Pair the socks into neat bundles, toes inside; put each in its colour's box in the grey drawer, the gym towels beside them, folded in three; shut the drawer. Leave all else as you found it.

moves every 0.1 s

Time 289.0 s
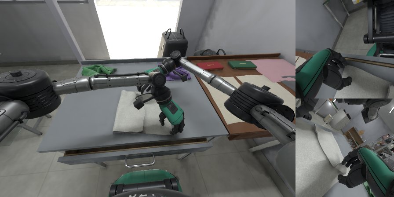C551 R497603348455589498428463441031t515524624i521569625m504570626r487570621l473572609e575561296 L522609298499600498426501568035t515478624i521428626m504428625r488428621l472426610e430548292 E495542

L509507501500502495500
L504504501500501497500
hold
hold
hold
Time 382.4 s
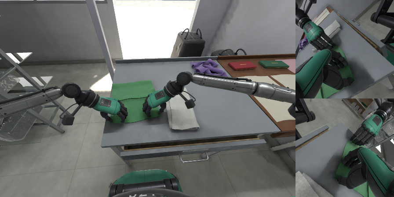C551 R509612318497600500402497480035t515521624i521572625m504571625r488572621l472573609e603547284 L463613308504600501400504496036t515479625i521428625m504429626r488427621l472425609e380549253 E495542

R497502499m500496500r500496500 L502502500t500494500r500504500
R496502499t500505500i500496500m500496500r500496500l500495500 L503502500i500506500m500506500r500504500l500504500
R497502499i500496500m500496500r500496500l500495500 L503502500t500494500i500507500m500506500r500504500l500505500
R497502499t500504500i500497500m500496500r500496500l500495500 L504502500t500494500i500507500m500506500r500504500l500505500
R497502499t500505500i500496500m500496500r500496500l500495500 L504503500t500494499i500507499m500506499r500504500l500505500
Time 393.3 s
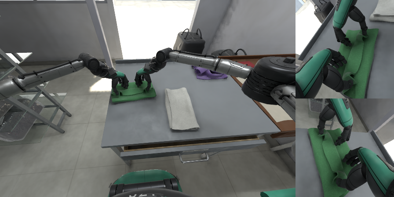C551 R494606360498599484419508559051t515514624i521579625m504580625r488580622l472581609e578543300 L463607352504599485444490418051t515486624i521421626m504420626r488420622l473418609e395547274 E495542

Lt500499500
hold
R500499500 L500499500
R500498500 L500498500
R500494500 L500494500
R500490499 L500490499
R500486500 L500487499
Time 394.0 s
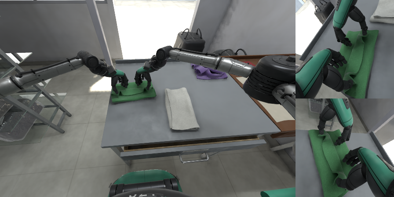C551 R494603359499599484419508558051t515514624i521579625m504580625r488580622l472581609e578542300 L463604351504599485444490418050t515486624i521421626m504420626r488420622l473418609e395547274 E495542

R501485500501500500500 L500485499
R501489499502501501500 L500489499502500500500
R502495496503502501500 L498494497503498500500
R503497494505503502500 L496497495505497499500
R504497493506504503500 L496497493507496499500
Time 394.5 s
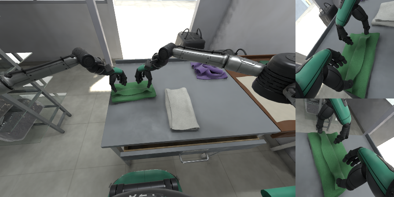C551 R495599358496599490421503562051t515514624i521579625m504580625r488580622l472581609e583540298 L462600350505600491447495416050t515486624i521421626m504420626r488420622l473418609e392545271 E495542

R505497492508506504500 L496498491509495499500
R505498491509507504500 L496498490510495498500
R505499490509507504500 L496499491511495498500
R504501491509506504500e516499491 L496501492511495498500
R503507493508505503500e513503492 L497507493509495498500
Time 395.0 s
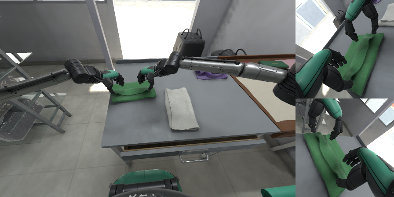C551 R498599355488599508429486570051t515514624i521579625m504580625r488580622l472581609e593539294 L460600347508599511455513412050t515486624i521421626m504420626r488420622l473418609e385546262 E495542

R502509495507505503500e509507494 L498510494507496498500
R502509496505504502500 L499509496505498499500
R501506497503502502500 L500506497504499499500
L500503498
R500501499 L500501499
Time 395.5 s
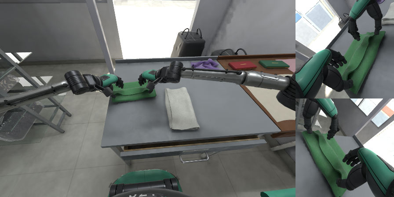C551 R498602353485598515433479572051t515514624i521579625m504580625r488580622l472581609e596542291 L460603345509598519458521412050t515486624i521421626m504420626r488420622l473418609e383549258 E495542

hold
hold
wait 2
R499500500501501501500t500495500i500505500m500505500r500505500l501505500 L501500501501499500500t500505500i500495500m500495500r500494500l500495500
R498501501502501502500i500506500m500506500r500506500l501504500 L502502502503498499500t500506500i500494500m500494500l500497501
R496503501504502503500t500495500 L503503503504497498500l500498501
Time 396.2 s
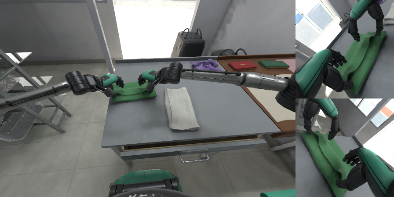C551 R498602353484597516434477572058t515511624i521583625m504583625r488584622l473585609e596543291 L460603346509597521460523411057t515489624i521417626m504417626r487416622l473414609e383550258 E495542

R495503502505504504500m500502500l500503500 L504504504506497498500l500499500
R495503503506504505500 L504504506507496497500l500498500
R496503504506504505500 L503503508507496497500
R497503506505504504500 L501502510506497498500e504506502
R497502509503503502500 L500502511504497499500
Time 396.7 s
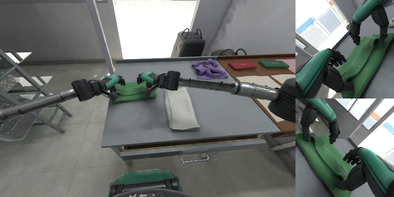C551 R495604356478594527441466573062t515508624i521585625m504585625r488586622l473588609e596551289 L462605350512594532466534412062t515492624i521415626m504415626r488414622l473412609e385555258 E495542

R498501511502502501500 L499501511502498499500
R499501511502502501500 L499502510501498499500
R499500511 L498500511
R499500511 L498499511501499500500
R499499512 L498499511
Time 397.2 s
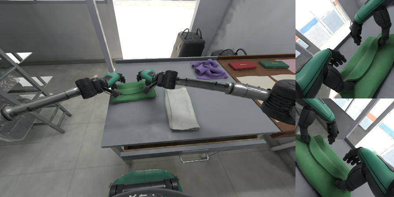C551 R494604362478593529444463574062t515508624i521585625m504585625r488586622l473588609e593552291 L461606356512593534469536412062t515492624i521415626m504415626r488414622l473412609e387556260 E495542

R499499511 L498499511501500500500
R499498512 L498498511
R499498512 L499498511
R499499511 L498499511
R499499511 L498499510
